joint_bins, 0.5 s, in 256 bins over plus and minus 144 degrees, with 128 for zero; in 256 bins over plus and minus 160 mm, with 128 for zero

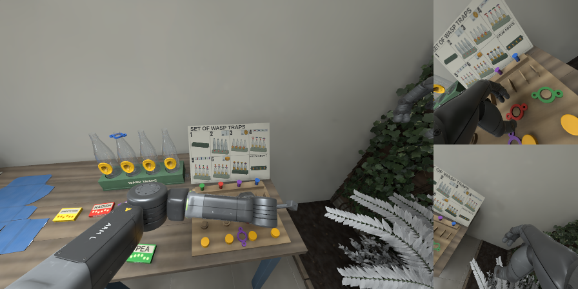R joints 125 79 -78 102 89 -101 26, 378 -441 481, 0 0 -100, 100 -8 0, 52, tips 15 13 124, 24 80 125, 7 80 125, -10 40 66, -21 39 59. L joints 66 -4 -94 88 30 -96 102, 410 -126 64, 0 1 -100, -99 -15 0, 47, tips 15 -15 125, 24 -78 126, 6 -78 126, -10 -40 66, -22 -39 59. Torso joints 356. Base. Head 0 36. Camera 82 -4 644, 81 0 -59, 0 -100 0

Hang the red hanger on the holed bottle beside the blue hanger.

128 128 128 128 128 128 128 137 128 128 128 128 128 128 128 128 128 128 128 128 128 128 128 127 128 128 127 127 128 127 126 128 128 128 128 128 128 128 128 128 128 128 128 128 128 128 128 128 128 128 128 128
